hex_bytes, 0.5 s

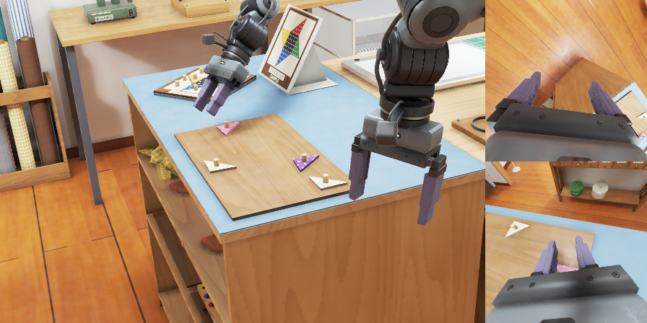R -127 572 1505, -54 68 -49, -68 -1 74, 36. L 172 473 831, -13 99 -2, -79 -9 61, 94. Base. Camera 653, -3 43 90, 100 7 0

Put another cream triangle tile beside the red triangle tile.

A0C2F1A3CAD681355C9CA800800800800800800000800800800
